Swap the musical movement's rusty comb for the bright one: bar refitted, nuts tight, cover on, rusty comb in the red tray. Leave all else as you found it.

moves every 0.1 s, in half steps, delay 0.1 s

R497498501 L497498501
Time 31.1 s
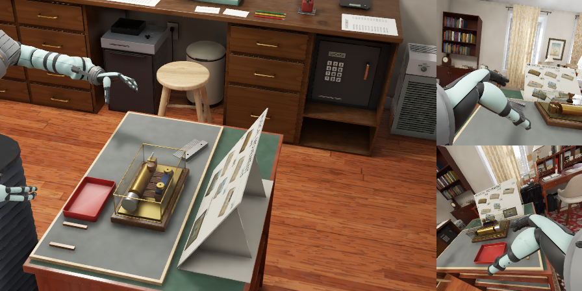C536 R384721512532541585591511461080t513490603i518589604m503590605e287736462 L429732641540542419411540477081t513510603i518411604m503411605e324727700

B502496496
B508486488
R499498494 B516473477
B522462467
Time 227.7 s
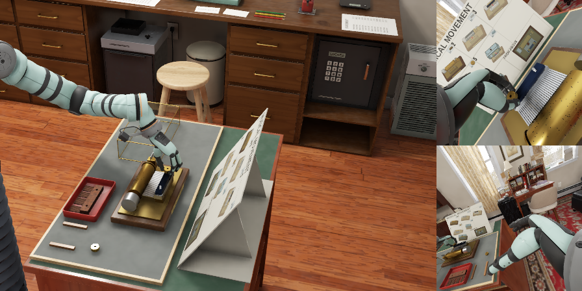C536 R368704457550541576580510441080t513490603i518589604m503590605e252699423 L472749565500600501414499551015t513473604i518445605m503445605e397724620

L500500500499606502500e536470486
L500500500500606500500
L498500499500608500500
L498500499500608500500
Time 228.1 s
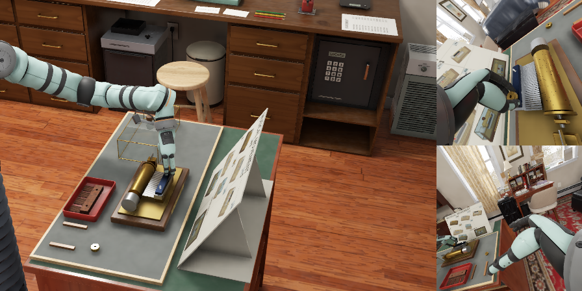C536 R368704457550541576580510441080t513490603i518589604m503590605e252699423 L472749566500600501469499595016t513474604i518446605m503446605e405717618

L498500499500608500500t501489497i499507498
L496498499502606501500
L494496498503598499500
L494496498501562498500
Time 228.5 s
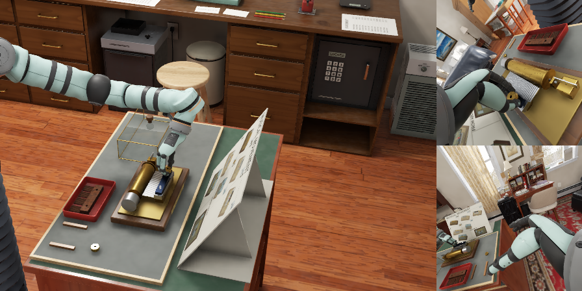C536 R368704457550541576580510441080t513490603i518589604m503590605e252699423 L472749566500600499558500582016t514475605i518446605m503446605e418706602

hold
L490496501503502499500
hold
Lt498489497
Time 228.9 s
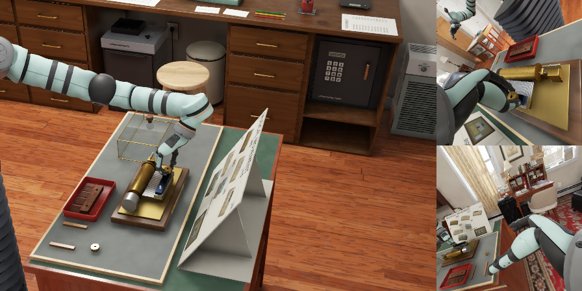C536 R368704457550541576580510441080t513490603i518589604m503590605e252699423 L473749566500600499578500563016t515475605i518446605m504447605e421702595

Lt499492498i500506499m500503499
L491496499500498500500t500497500i500502500m500501500
L491496496500488500500t500501500i500499500m500499500
L492496497501450498500t500501500i500499500m500499500
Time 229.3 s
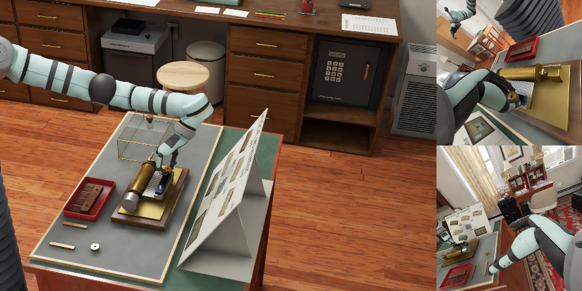C536 R368704457550541576580510441080t513490603i518589604m503590605e252699423 L473748566500600500577500564017t515476605i518446606m503446605e421701595

L494496498500410500500t500501500i500497500m500497500e463546574
L496496499498392499500t500501499i500497500m500497500
L496498499498388499500t501502499i500496500m500496500
L497498501498388499500i500498500
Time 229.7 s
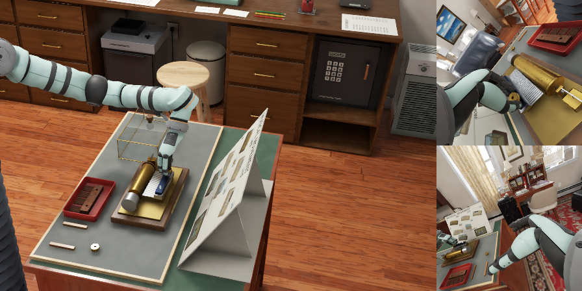C536 R368704457550541576580510441080t513490603i518589604m503590605e252699423 L472748565500600501521499598023t514479605i518443605m503444605e413710609

L498500499498388499500e443536556
L499500497498388499500t499501500m500499500
L499500497498388499500i500499500m500499500e460530524
L499500497498388499500t498501500
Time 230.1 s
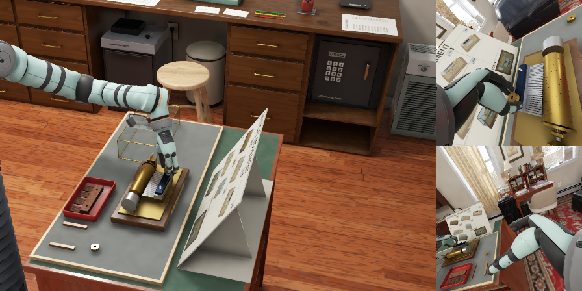C536 R368704457550541576580510441080t513490603i518589604m503590605e252699423 L472748565500600501440499580026t514480604i518442605m503441605e402717622

L498502496498388499500e483534479
L498502496500390500500t499500500
L501500496500390500500e500542428
L501500496501388498500
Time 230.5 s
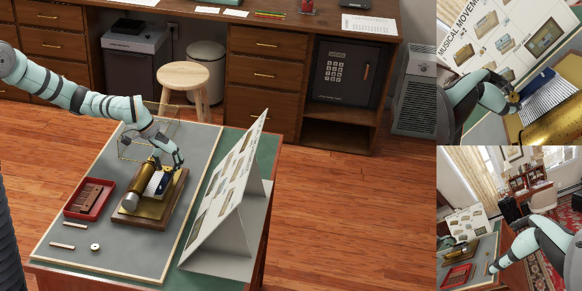C536 R368704457550541576580510441080t513490603i518589604m503590605e252699423 L473748566500600499400500508028t513481604i518441605m503441605e398725617

L498502496503386499500
L498502496502388501500
L498504496502388501500
L498504496504388501500
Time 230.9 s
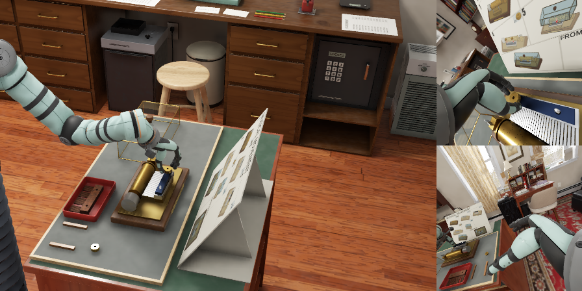C536 R368704457550541576580510441080t513490603i518589604m503590605e252699423 L473748566500600498422499438027t513481604i518441605m503441605e398734589

L496504495504396501500
L493504493504436501500
L492502494504478501500
hold
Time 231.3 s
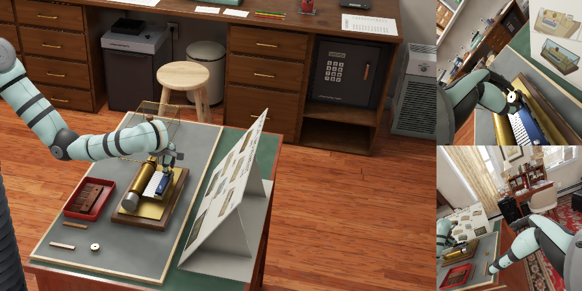C536 R368704456550541576580510441080t513490603i518589604m503590605e252699423 L473749565500600499481499402028t513481604i518441605m503441605e399728563

hold
L497500498
hold
Lt500495500i500505500m500505500
